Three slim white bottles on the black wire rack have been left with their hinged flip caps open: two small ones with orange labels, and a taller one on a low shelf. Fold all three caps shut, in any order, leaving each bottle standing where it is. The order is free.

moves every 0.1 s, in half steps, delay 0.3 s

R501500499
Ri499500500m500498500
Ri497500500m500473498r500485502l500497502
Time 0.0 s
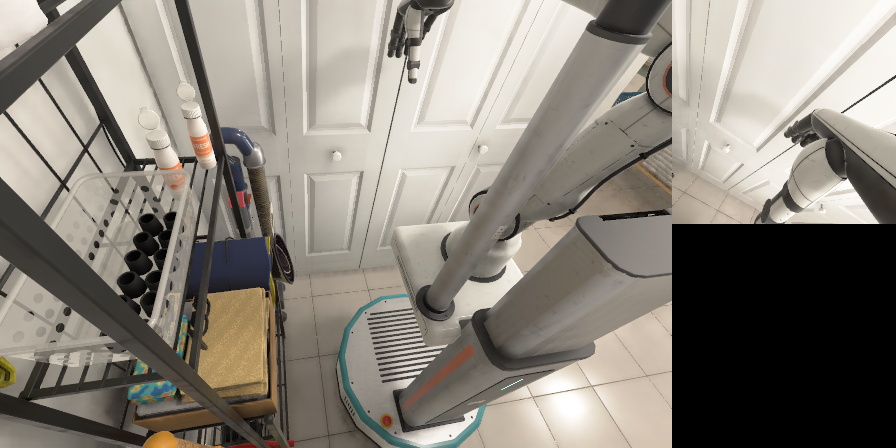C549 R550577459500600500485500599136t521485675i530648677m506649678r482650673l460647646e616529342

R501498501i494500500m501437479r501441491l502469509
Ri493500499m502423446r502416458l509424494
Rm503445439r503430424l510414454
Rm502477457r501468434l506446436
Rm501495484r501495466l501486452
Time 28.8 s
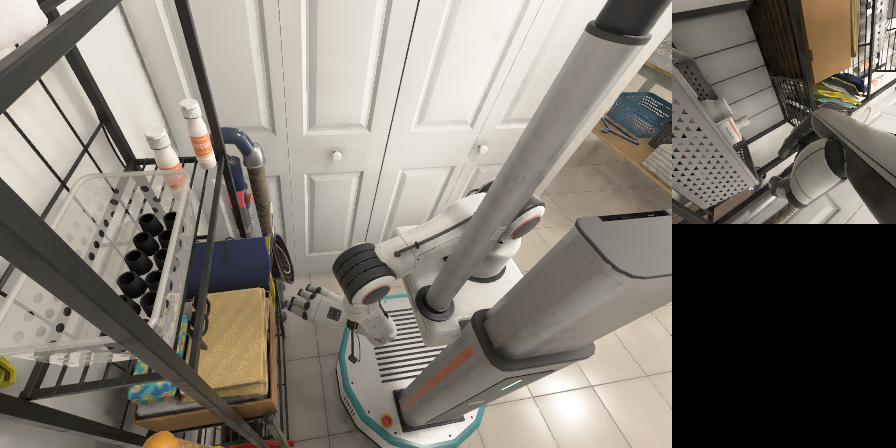C549 R481737364434553553432428488022t521537676i526597678m506562606r486557594l470555585e522626326

hold
hold
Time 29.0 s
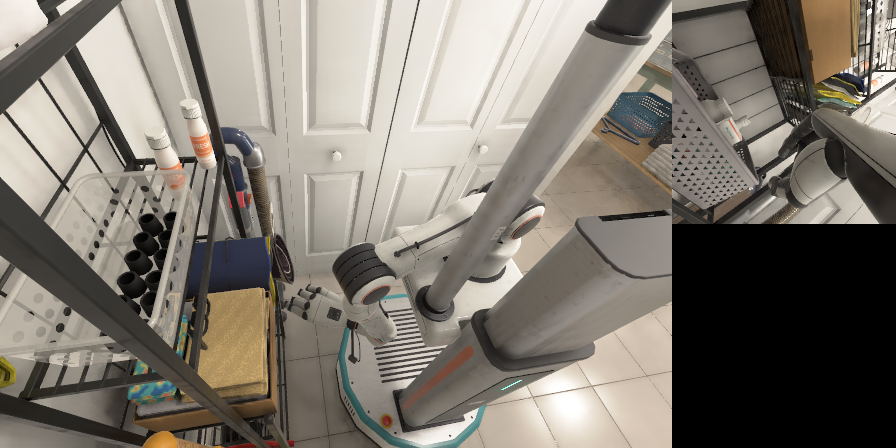C549 R481737364434553553432428488022t521537676i526597678m506562606r486557594l470555585e522626326

hold
hold
hold
hold
hold
hold
hold
hold
hold
hold
hold
hold
hold
Ri499500500
hold
hold
hold
hold
hold
hold
hold
hold
hold
Ri501500500
hold
hold
Ri499500500
hold
hold
hold
hold
hold
hold
hold
hold
hold
hold
hold
hold
hold
hold
hold
hold
hold
hold
hold
hold
hold
hold
hold
hold
hold
hold
hold
hold
hold
hold
Rm499500500
hold
hold
Ri501500500
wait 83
done
